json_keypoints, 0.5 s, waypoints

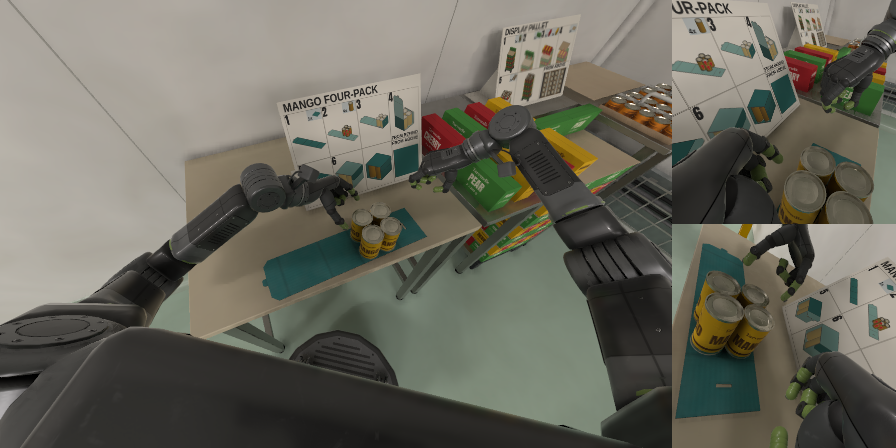R 547 -142 93, -1 5 -100, -4 100 5, 17, tips 17 25 106, 17 70 108, 6 44 75, -10 40 66, -21 39 60. L 423 52 115, -10 -67 -74, -99 15 0, 54, tips 15 0 125, 15 -94 125, 6 -43 75, -10 -40 66, -22 -39 59. Base. Head 12 54. Camera 83 14 556, 55 12 -83, 20 -98 -1
{"right": {"points": [548.2, -147.2, 212.7, 547.6, -160.2, 92.0, 546.3, -123.1, 93.7], "thumb": [16.8, 24.5, 106.5], "index": [17.0, 69.8, 107.7], "middle": [6.2, 43.6, 74.8], "ring": [-9.8, 40.2, 66.4], "little": [-21.5, 39.1, 60.0]}, "left": {"points": [434.7, 132.2, 202.8, 386.2, 57.3, 114.5, 459.0, 46.1, 114.7], "thumb": [15.5, -0.1, 124.7], "index": [15.4, -94.1, 125.4], "middle": [6.5, -43.2, 74.8], "ring": [-10.2, -40.5, 65.8], "little": [-21.7, -39.0, 59.1]}, "base": [0.0, 0.0, 0.000], "head": [0.202, 0.936]}

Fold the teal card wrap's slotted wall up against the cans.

{"right": {"points": [547.6, -146.1, 213.0, 547.1, -159.4, 92.3, 545.8, -122.2, 94.0], "thumb": [17.0, 23.7, 105.6], "index": [16.4, 69.3, 107.7], "middle": [6.2, 43.4, 74.2], "ring": [-9.8, 40.3, 66.3], "little": [-21.2, 39.2, 60.4]}, "left": {"points": [407.9, 232.0, 233.9, 373.0, 171.0, 133.0, 426.9, 165.1, 132.4], "thumb": [15.6, -13.8, 109.2], "index": [15.4, -81.2, 112.9], "middle": [6.5, -43.3, 74.7], "ring": [-10.2, -40.7, 66.5], "little": [-21.1, -39.1, 58.9]}, "base": [0.0, 0.3, -0.001], "head": [0.197, 0.936]}
